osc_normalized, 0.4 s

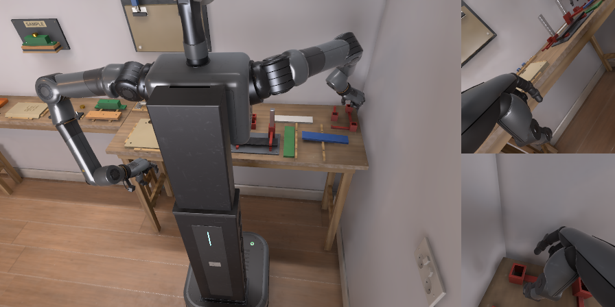R 581 -594 872, 40 -3 -91, -20 -98 -5, 37, tips 17 10 123, 27 82 125, 6 44 75, -13 41 66. L 102 304 824, 30 -7 -95, -86 41 -30, 32, tips 17 -13 123, 26 -79 125, 6 -44 75, -13 -40 67. Base. Camera -735 -212 1772, 72 13 -68, 11 -99 -7

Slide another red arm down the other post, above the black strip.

[0.037, 0.000, -0.049, -0.007, 0.012, -0.014, 0.36, -0.001, 0.031, 0.000, 0.002, -0.033, 0.000, 0.000, 0.000, 0.000, 0.000, 0.000, 0.000, 0.000, -0.001, -0.003, 0.000, 0.000, 0.000, 0.34, 0.000, 0.000, 0.000, 0.000, 0.000, 0.000, 0.000, 0.000, 0.000, 0.000, 0.000, 0.000, 0.000, 0.000, 0.000]
